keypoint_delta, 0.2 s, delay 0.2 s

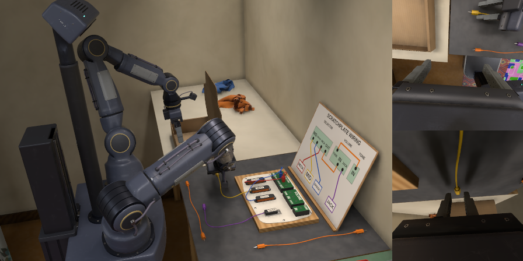R 18 944 1513, -12 71 70, -99 0 -17, 25. L -132 777 1560, 8 100 1, 16 0 -99, 110. Base. Camera 975, -3 44 90, 100 8 0

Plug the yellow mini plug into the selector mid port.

R497515510502501500502501501 L500500500 B500500500
